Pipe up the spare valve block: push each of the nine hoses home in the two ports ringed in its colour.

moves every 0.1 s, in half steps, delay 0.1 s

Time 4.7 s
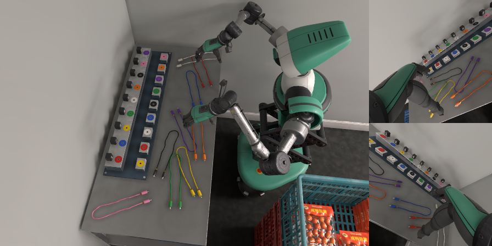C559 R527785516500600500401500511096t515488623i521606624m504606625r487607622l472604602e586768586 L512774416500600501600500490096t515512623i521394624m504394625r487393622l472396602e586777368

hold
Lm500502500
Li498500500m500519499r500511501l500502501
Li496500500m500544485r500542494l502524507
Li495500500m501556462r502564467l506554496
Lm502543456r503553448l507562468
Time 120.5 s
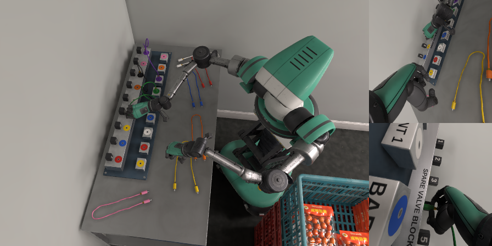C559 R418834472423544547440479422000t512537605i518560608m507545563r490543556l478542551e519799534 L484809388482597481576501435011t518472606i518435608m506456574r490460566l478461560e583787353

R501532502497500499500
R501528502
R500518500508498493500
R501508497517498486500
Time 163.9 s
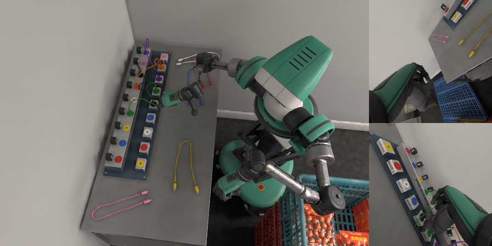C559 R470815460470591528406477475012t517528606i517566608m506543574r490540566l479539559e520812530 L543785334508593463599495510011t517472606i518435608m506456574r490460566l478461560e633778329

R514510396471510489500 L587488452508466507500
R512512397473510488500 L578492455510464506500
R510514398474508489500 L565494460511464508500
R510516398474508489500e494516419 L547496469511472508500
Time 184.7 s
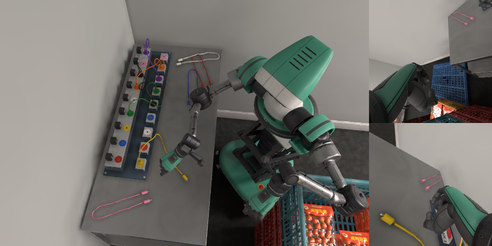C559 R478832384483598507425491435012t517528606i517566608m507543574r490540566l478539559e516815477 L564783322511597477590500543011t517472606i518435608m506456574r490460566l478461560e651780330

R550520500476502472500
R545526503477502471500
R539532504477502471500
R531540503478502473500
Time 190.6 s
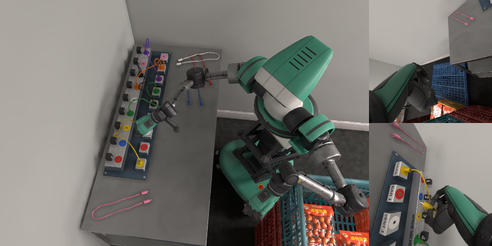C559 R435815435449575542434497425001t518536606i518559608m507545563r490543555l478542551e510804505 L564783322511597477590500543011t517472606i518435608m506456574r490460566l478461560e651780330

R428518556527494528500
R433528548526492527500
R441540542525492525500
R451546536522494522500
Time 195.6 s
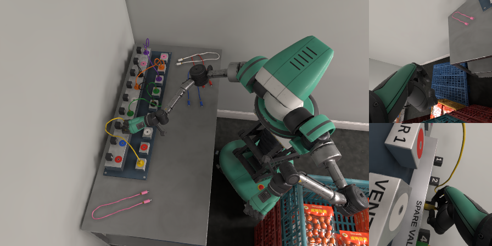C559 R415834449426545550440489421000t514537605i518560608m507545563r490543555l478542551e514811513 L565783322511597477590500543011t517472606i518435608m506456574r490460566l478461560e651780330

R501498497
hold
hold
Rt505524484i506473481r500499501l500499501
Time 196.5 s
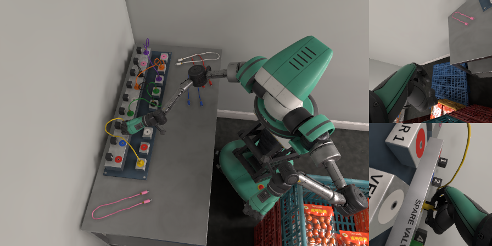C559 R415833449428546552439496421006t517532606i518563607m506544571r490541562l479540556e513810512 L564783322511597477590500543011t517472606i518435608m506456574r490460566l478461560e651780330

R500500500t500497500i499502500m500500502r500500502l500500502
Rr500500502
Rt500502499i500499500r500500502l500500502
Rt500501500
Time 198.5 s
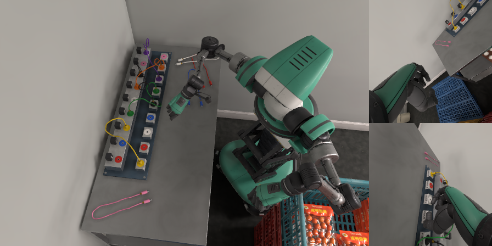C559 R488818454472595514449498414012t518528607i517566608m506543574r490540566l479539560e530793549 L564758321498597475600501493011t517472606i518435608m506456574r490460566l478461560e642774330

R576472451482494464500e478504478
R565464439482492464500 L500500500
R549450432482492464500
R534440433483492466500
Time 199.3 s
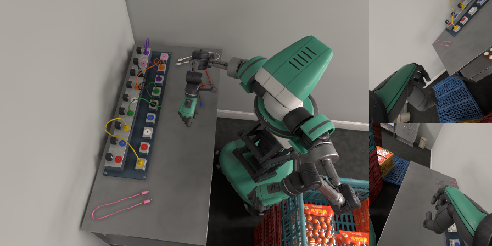C559 R505795429518598491458500409012t518528607i517566608m506543574r490540566l479539560e514797525 L564758321498597474600501493011t517472606i518435608m506456574r490460566l478461560e642774330

R502426458493498488500
R501442470
R499464482
R499484494
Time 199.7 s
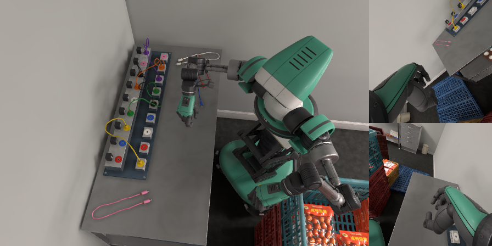C559 R505782422524597489459500409012t518528607i517566608m506543574r490540566l479539560e510792513 L564758321498597474600501493011t517472606i518435608m506456574r490460566l478461560e642774330

hold
hold
hold
B500500497
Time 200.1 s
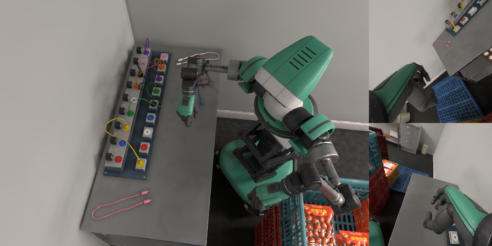C559 R505782422523597489458499409012t518528607i517566608m506543574r490540566l479539560e510792513 L564758321498597475600501493011t517472606i518435608m506456574r490460566l478461560e642774330

B502499488
B504498475
B506498461
R497502502 B507497449
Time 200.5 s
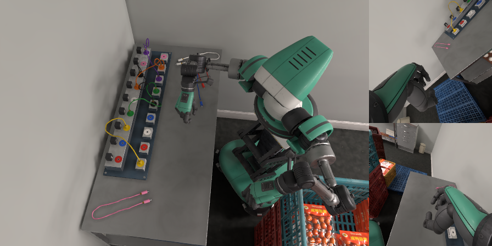C559 R501782432522597487451499413012t518528607i517566608m506543574r490540566l479539560e512792520 L551758327495597475599501484011t517472606i518435608m506456574r490460566l478461560e632774329

B508496439
B509495432
B510495427
B511495424
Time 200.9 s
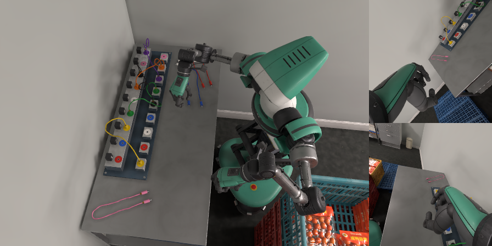C559 R494782458519597482434499425012t518528607i517566608m506543574r490540566l479539560e523792541 L521758344490597476593501464011t517472606i518435608m506456574r490460566l478461560e602774329

B511495424
B510495426
B509495431
B509496439
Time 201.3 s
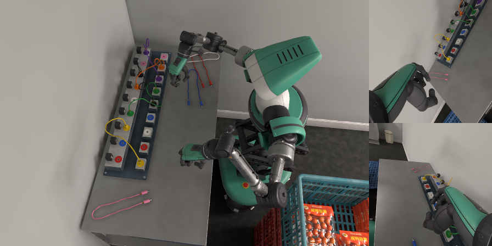C559 R491782482515597479421499439012t518528607i517566608m506543574r490540566l479539560e538792561 L497758366486597479585500447011t517472606i518435608m506456574r490460566l478461560e570774337

B507497449
B506498460
B504498473
B502499487
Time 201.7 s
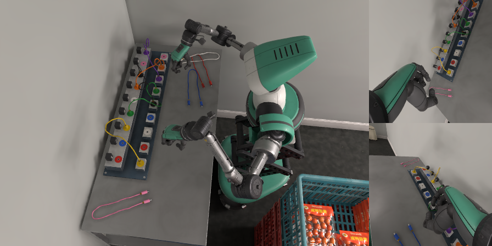C559 R493782499513597477414499450012t518528607i517566608m506543574r490540566l479539560e549792570 L483758383484597480577500437011t517472606i518435608m506456574r490460566l478461560e552774344

hold
hold
hold
hold
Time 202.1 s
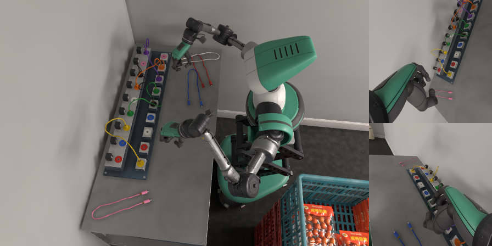C559 R493782499512597477414499450012t518528607i517566608m506543574r490540566l479539560e549792571 L483758382483597481577501437011t517472606i518435608m506456574r490460566l478461560e552774345

hold
hold
hold
hold
Re493512492
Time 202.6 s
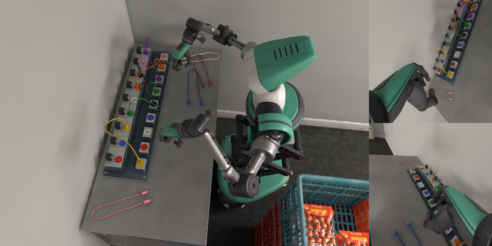C559 R493782499512597477414499450012t518528607i517566608m506543574r490540566l479539560e549792571 L483758383483597481577501437011t517472606i518435608m506456574r490460566l478461560e552774345

Re481528478
Re474540469
Re472542463
Re474538462
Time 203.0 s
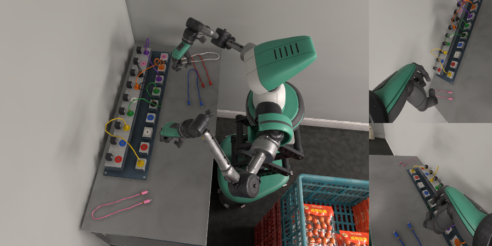C559 R493782499513596477414499450012t518528607i517566608m506543574r490540566l479539560e545799565 L483758383483597481577501437011t517472606i518435608m506456574r490460566l478461560e552774345

hold
hold
hold
hold
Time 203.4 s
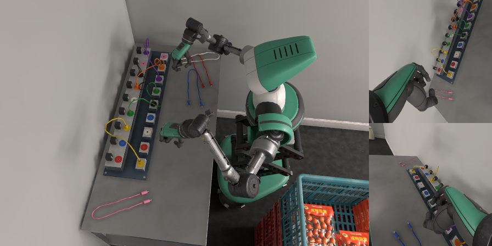C559 R493782499512597477414499450012t518528607i517566608m506543574r490540566l479539560e543802562 L483758383483597481577501437011t517472606i518435608m506456574r490460566l478461560e552774345

hold
R503526501497508499500e521512521
R507558501492516498500e544530538
R512586500489520497500
R513600499489522497500
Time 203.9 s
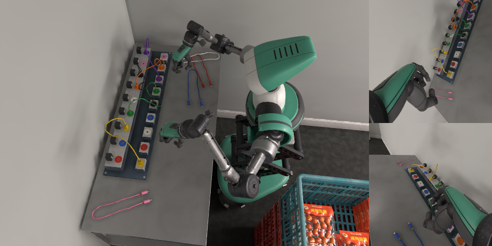C559 R494790499512596473410498457012t518528607i517566608m506543574r490540566l479539560e550808568 L483758383483597481577501437011t517472606i518435608m506456574r490460566l478461560e552774345

R513606499489524497500
R513606499489522497500e571562520
R513608499489520497500e572558515
R512608498491520496500
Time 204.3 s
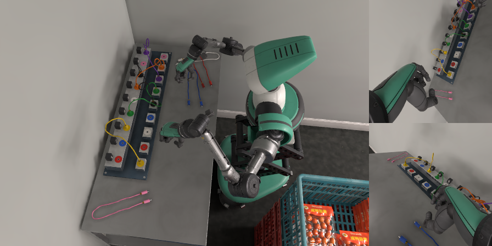C559 R496813498509593463404498472012t518528607i517566608m506543574r490540566l479539560e566821573 L483758383483597481577501437011t517472606i518435608m506456574r490460566l478461560e552774345

R511608499491522496500
R511606499489522497500
R511600499492520498500
R509590500494516497500
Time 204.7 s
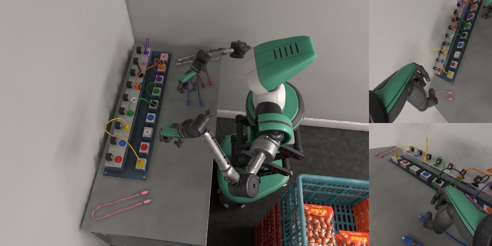C559 R498836498505589455401499488012t518528607i517566608m506543574r490540566l479539560e581828575 L483758383483597481577501436011t517472606i518435608m506456574r490460566l478461560e552774345

R504570500495510498500
R503548501
R500524500
R500506500
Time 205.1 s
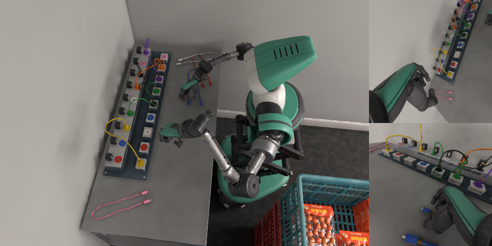C559 R499849498503588452400500494012t518528607i517566608m506543574r490540566l479539560e586830575 L483758383483597481577501437011t517472606i518435608m506456574r490460566l478461560e552774345

hold
hold
hold
hold
R501502502501506502500
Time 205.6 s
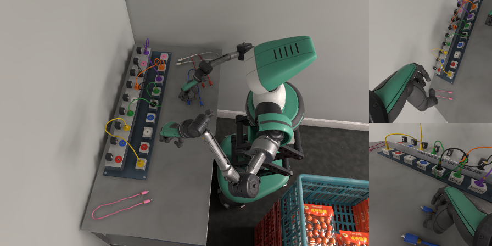C559 R499849498503588453400499494012t518528607i517566608m506543574r490540566l479539560e586830575 L483758383483597481577501437011t517472606i518435608m506456574r490460566l478461560e552774345

R502506503501512502500
R504510503
R503514501
R500516500
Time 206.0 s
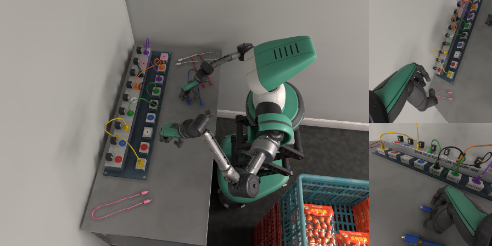C559 R500851498499588453400499499012t518528607i517566608m506543574r490540566l479539560e588831575 L483758383483597481577501437011t517472606i518435608m506456574r490460566l478461560e552774345

R500516500
hold
R500502500
hold
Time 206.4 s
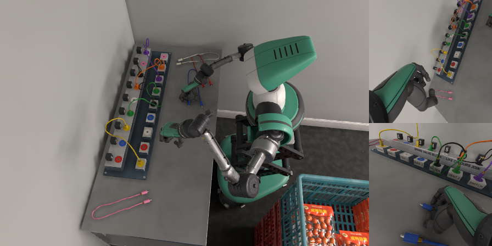C559 R499854498499588453400499499012t518528607i517566608m506543574r490540566l479539560e589831574 L483758383483597481577501437011t517472606i518435608m506456574r490460566l478461560e552774345

Rt500505500i501495500
hold
Ri501495500
Ri500495500
Ri500495500
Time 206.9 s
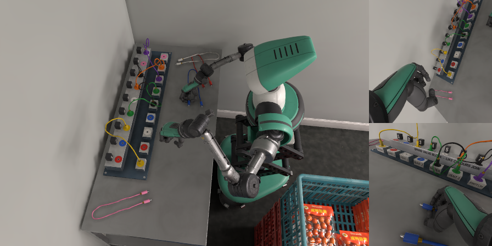C559 R499854498499588453400499499005t518533607i518561608m506543574r490540566l479539560e589831574 L483758383483597481577501437011t517472606i518435608m506456574r490460566l478461560e552774345

Ri500497500
Rt501508495i502491495m500500498r500500498l500501499
Rt502519488i504482487m500500497r500500497l500500498
Rt504526481i506476480l501500497
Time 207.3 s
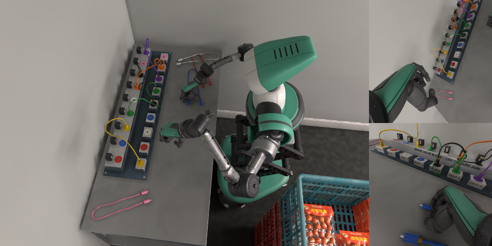C559 R499854498499588453400499499002t518534606i519558607m506543573r490540565l479539559e589831574 L483758383483597481577501437011t517472606i518435608m506456574r490460566l478461560e552774345

Rt503525483m500500497r500500497l501500497
R500496500t504527482i506474480m500500497r500500497
R500490500m500500497r500500497l501500497
R500478500t503526482m500500497r500500497l500500498
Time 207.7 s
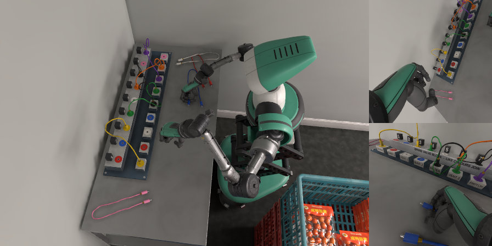C559 R499853498499588453400499499000t518536606i518558608m506543569r490540561l479539555e588831575 L483758383483597481577501437011t517472606i518435608m506456574r490460566l478461560e552774345

R500464500m500500497r500500497l500500498
R503468501
R501482502m500500497r500501498l500501498
R500496500
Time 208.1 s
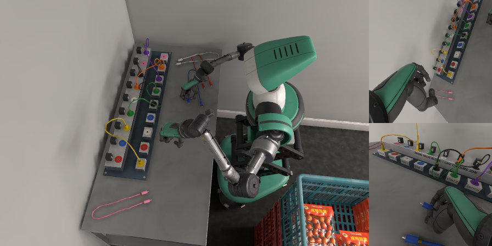C559 R500847498499588453400499499000t518536606i518558608m506543566r490540559l479539553e587830575 L483758383483597481577501437011t517472606i518435608m506456574r490460566l478461560e552774345

hold
Rm500501498r499501499l500501499
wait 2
R499470503503500501500i506474479m500501499r500501499l500501499 L498502529
R496444505508498502500 L496504559498498501500
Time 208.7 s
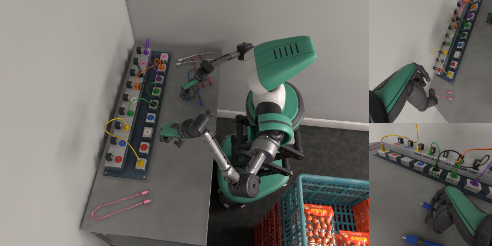C559 R499847498500588453400499499001t518536606i518558608m506545563r490541557l478541552e586830575 L483758383483597481577501437011t517472606i518435608m506456574r490460566l478461560e551774345

R489440504518492508500 L490508585497494502500
R486452503526486513500 L487510601497492502500
R484460500531484515500 L486512606497492504500
R482464496532484517500 L486512606497492504500e456482545
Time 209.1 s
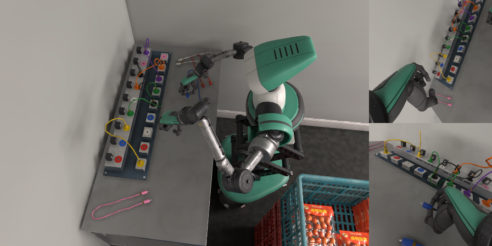C559 R497835499496594466401492491001t518536606i519559608m506545562r490542556l478542551e576826574 L481760402483596478580500440011t517472606i518435608m506456574r490460566l478461560e542771352

R478466494532486517500 L483514605497492504500e456478552
R475468491531486515500 L478514606497492504500e455476559
R471472489531484515500 L473518604495492503500
R467470486532484517500 L471516601496492505500
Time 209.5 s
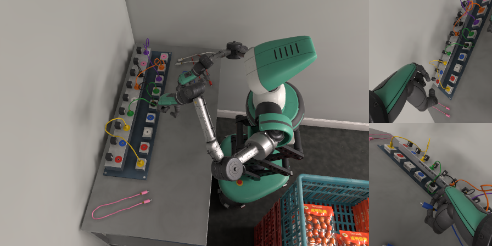C559 R492828499487599488404485478001t518536606i519559608m506545562r490542556l478542551e565824571 L476763424483595474584500445011t517472606i518435608m506456574r490460566l478461560e532766365

R464472484532484517500 L468520591496490505500
R461474478532484517500 L466518576496488505500
R459476475532486517500 L469516551496490505500
R457478471532486517500 L475512530496492505500
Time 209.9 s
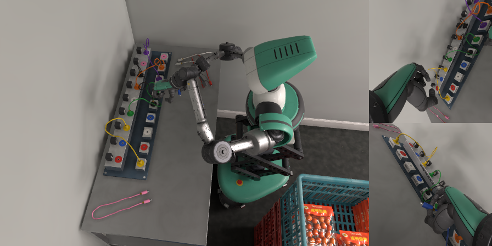C559 R482822495474596513410481461001t518536606i519559608m506545562r490542556l478542551e554820564 L468767443483593468588500453011t517472606i518435608m506456574r490460566l478461560e525764379

R455480468531484515500 L487506510497494504500
R451480465529484516500 L497502502
R450482464530484518500t503525482i506473478r500501499
R449486462532484517500
